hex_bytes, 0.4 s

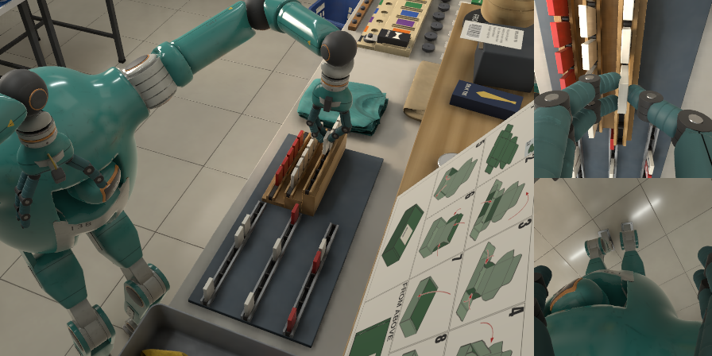R -373 715 673, -1 100 0, -80 -1 -60, 126, tips 0 -75 145, 12 74 147, -12 74 147. L 143 811 969, -2 100 2, 92 3 -38, 3, tips 0 10 145, 12 -9 146, -12 -9 146. Camera 963, 0 70 71, 100 0 0

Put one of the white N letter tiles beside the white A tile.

8008008008008008000008008008008008008008008008007FB809911800800800FFF800800800800800800800800800
